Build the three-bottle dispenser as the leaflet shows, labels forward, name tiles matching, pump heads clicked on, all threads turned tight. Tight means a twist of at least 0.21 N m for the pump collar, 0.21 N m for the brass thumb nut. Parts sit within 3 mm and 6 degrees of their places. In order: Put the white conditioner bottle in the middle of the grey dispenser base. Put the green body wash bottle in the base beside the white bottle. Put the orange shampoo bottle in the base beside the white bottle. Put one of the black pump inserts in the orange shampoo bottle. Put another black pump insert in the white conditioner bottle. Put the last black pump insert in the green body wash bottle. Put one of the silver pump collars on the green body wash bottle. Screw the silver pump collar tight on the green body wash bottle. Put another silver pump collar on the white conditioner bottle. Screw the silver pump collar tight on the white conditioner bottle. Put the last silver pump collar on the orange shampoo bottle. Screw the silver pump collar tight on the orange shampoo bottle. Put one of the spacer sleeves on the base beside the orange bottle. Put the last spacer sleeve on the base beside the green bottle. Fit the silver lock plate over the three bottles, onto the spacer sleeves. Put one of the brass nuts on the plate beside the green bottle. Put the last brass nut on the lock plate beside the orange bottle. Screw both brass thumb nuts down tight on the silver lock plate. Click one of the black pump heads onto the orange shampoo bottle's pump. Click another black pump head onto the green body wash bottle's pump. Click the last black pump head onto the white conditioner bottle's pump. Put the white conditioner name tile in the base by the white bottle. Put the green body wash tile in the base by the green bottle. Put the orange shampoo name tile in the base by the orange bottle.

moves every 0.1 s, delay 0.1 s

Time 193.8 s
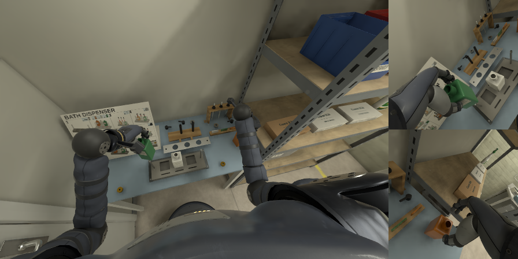C554 R572646354500600500591500541061t515509625i524585626m507585626r490540566l479539559e562629270 L448617314500600500485500401046t515484624i524423626m506423625r489457556l478458551e421627241

L551499509500492500500e505493530
L555499510500492500500e505489537
L556500509500492500500e510487541
L556501509500492499500e515484542
L553508509500492499500e518485535
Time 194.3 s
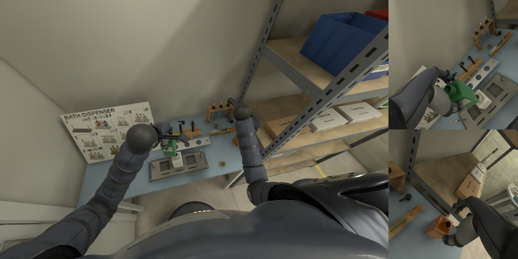C554 R572646354500600500591500541061t515509625i524585626m507585626r490540566l479539559e562629270 L477617318500600500499500400046t515484624i524423626m506423625r489457556l478458551e426622257

L548520507500492500500e525494519
L537533505500492499500e524504500
L523544503500492499500e514510486
L510549501500492499500e505511480
L502547499500493499500e500511479
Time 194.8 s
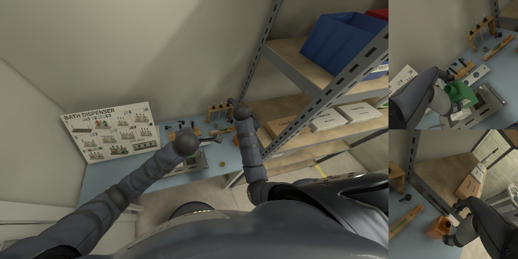C554 R572646354500600500591500541061t515509625i524585626m507585626r490540566l479539559e562630270 L497633322500600500515500401046t515484624i524423626m506423625r489457556l478458551e436621264

L499541499500495499500e498509482
L499533500500496500500e498506487
L500521500
L500509499
hold
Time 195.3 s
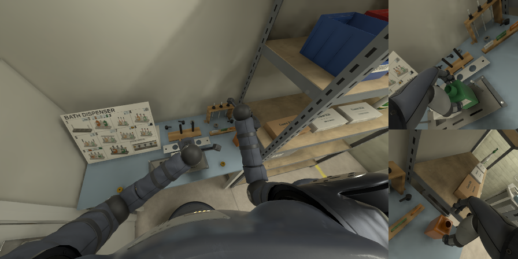C554 R572646354500600500591500541061t515509625i524585626m507585626r490540566l479539559e562629270 L497651322500600499522499403046t515484624i524423626m506423625r489457556l478458551e436625257

hold
hold
hold
hold
L498500500501499499500
L496501501502499498500
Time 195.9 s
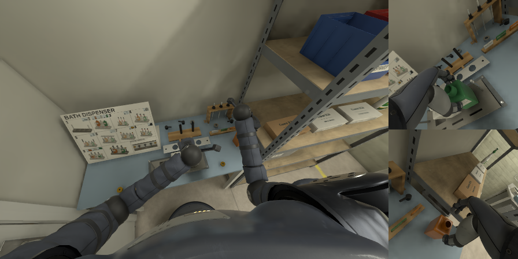C554 R572646354500600500591500541061t515509625i524585626m507585626r490540566l479539559e562630270 L497651322500600500523500403046t515484624i524423626m506423625r489457556l478458551e436625256

L497503501
L499505500
L500505499
L500505500
L500505500
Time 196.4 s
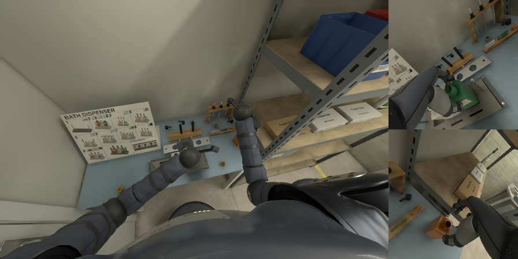C554 R572646354500600500591500541061t515509625i524585626m507585626r490540566l479539559e562630270 L496653322502600501523501403046t515484624i524423626m506423625r489457556l478458551e435626254

L500506500
L500506500
L500505500
L500505500
L500505500t504467491
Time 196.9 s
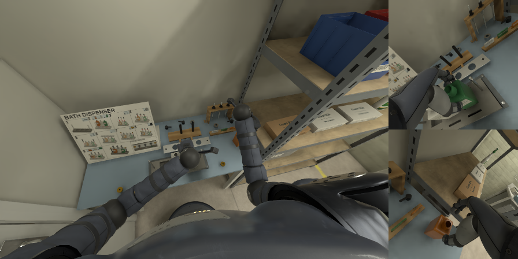C554 R572646354500600500591500541061t515509625i524585626m507585626r490540566l479539559e562629270 L496656322502600501523501403046t515484624i524423626m506423625r489457556l478458551e435626254

hold
hold
R500500500 L500500500
hold
hold
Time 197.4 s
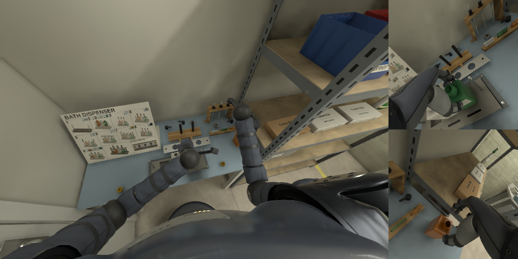C554 R572646354500600500591500541061t515509625i524585626m507585626r490540566l479539559e562630270 L496657322502600501523501403046t516484624i524423626m506423625r489457556l478458551e434626253

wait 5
Lt502476495i498512498m500511497
Lt501493499i500504499m500503499
Lt500501500i500499500m500499500
Lt500502500i500498500m500498500
Lt500503500i500496500m500497500
Lt500504500i500496500m500496500
Lt500508500i500493500m500492500r500501502l500501501
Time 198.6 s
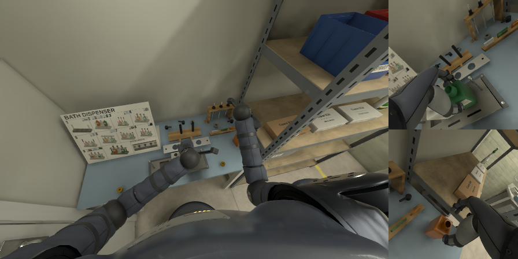C554 R572646354500600500591500541061t515509625i524585626m507585626r490540566l479539559e562630270 L496657322502600501523501403052t516487625i524420625m506420625r489457556l478458551e435626253

Lt499505500i500496500m500496500r500502506l501502505
Lt499502500r500502504l501501504
Lr500502506l501502504
L500496500t500499500r500501505l501502503
L500484500t500499500
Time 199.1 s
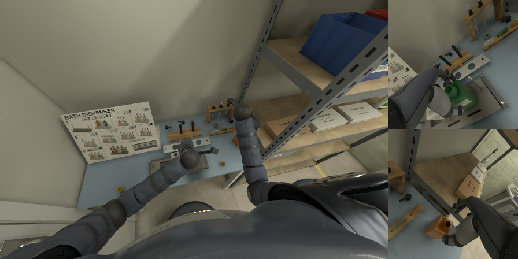C554 R572646354500600500591500541061t515509625i524585626m507585626r490540566l479539559e562630270 L496657322502600501523501403063t515492625i524415625m506415625r490459561l478460555e435626253

L497471500500501499500l500500502
L487464497500504500500r500500502
L474466494500508501500l500499501
L460476492500512500500l501499501e456491496
L450485490499514500500e443488487
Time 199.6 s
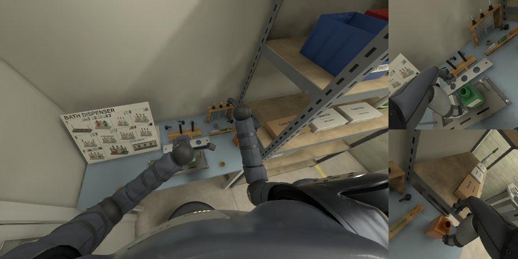C554 R572646354500600500591500541061t515509625i524585626m507585626r490540566l479539559e562630270 L490643321502600501517501401062t515492625i524415625m506415625r490460566l478461558e429624255

L446491488499514500500e440484478
L452494489500513500500l500500501e446481476
L473497493500508500500
L492499498
hold
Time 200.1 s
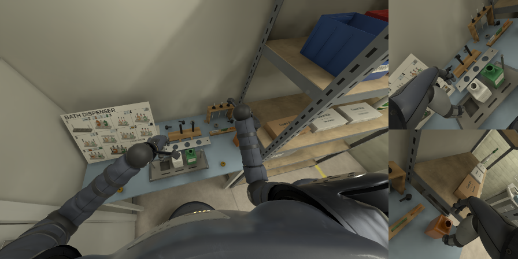C554 R572646354500600500591500541061t515509625i524585626m507585626r490540566l479539559e563630270 L467637316502600501494501400062t515492625i524415625m506415625r490460566l479461560e403617246

hold
hold
hold
hold
hold
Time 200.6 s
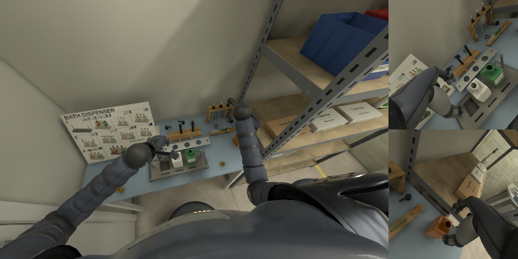C554 R572646354500600500591500541061t515509625i524585626m507585626r490540566l479539559e562630270 L467637315502600500494500400062t515492625i524415625m506415625r490460566l479461560e402616246

L500500500
hold
hold
hold
Le508507495
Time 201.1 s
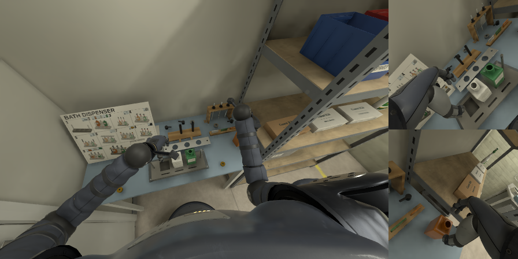C554 R572646354500600500591500541061t515509625i524585626m507585626r490540566l479539559e562630270 L466637315502600500494500400062t515492625i524415625m506415625r490460566l479461560e402616246

Le522517486
Le532522480
Le537521479
Le540520480
L500500500e542517481
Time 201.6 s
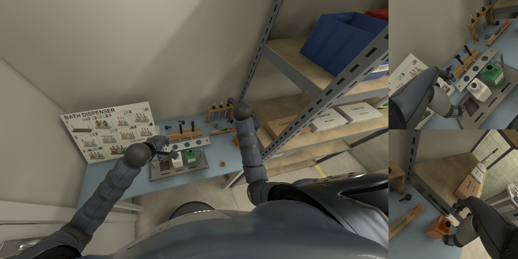C554 R572646354500600500591500541061t515509625i524585626m507585626r490540566l479539559e562630270 L466637315502600500494500400062t515492625i524415625m506415625r490460566l479461560e414625238

Le545514482
Le545510484
Le529506490
hold
hold
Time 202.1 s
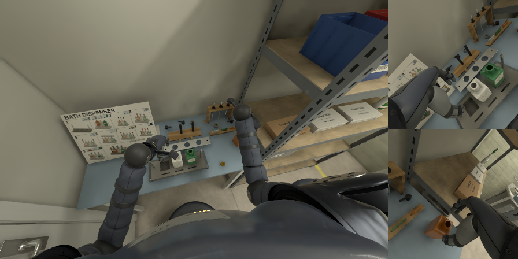C554 R572646354500600500591500541061t515509625i524585626m507585626r490540566l479539559e562630270 L466637315502600500494500400062t515492625i524415625m506415625r490460566l479461560e435632229

L495499499500501501500
L477497495500506501500e464494497
L457495490500511500500e442487490
L446493488500514500500
L445492487500514500500
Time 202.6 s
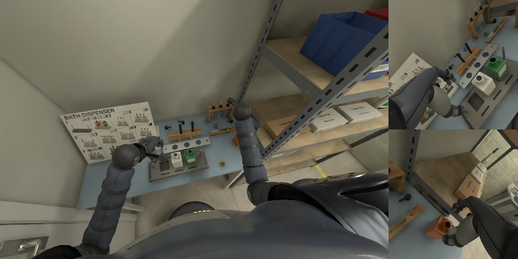C554 R572647354500600500591500541061t515509625i524585626m507585626r490540566l479539559e561630270 L456636313501600500485500401062t515492625i524415625m506415625r490460566l479461560e422629227

L447492487500514500500
L449493488500514500500
L451493490500514500500e463475480
L453494490500513500500e471477483
L459495491500510500500
